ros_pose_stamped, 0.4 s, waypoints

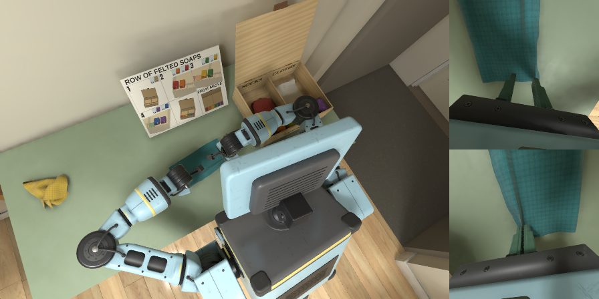R 424 -17 840, 3 0 -100, 99 15 3, 3. L 402 210 857, 6 0 -100, -98 17 -6, 34. Base. Camera 225 214 1868, 22 -23 -95, -48 -87 10
right_pose: {position: {x: 0.4235, y: -0.0175, z: 0.8403}, orientation: {x: 0.652, y: 0.758, z: 0.010, w: 0.012}}
right_gripper: {position: 0.0027}
left_pose: {position: {x: 0.4018, y: 0.2098, z: 0.8571}, orientation: {x: -0.645, y: 0.764, z: -0.018, w: 0.021}}
left_gripper: {position: 0.0339}
base: {forward: 0.0000, left: 0.0000, turn_left: 0.000}

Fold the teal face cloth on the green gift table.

right_pose: {position: {x: 0.4229, y: -0.0172, z: 0.8354}, orientation: {x: 0.652, y: 0.758, z: 0.010, w: 0.011}}
right_gripper: {position: 0.0051}
left_pose: {position: {x: 0.4017, y: 0.2098, z: 0.8571}, orientation: {x: -0.645, y: 0.764, z: -0.019, w: 0.021}}
base: {forward: 0.0000, left: 0.0002, turn_left: 0.000}
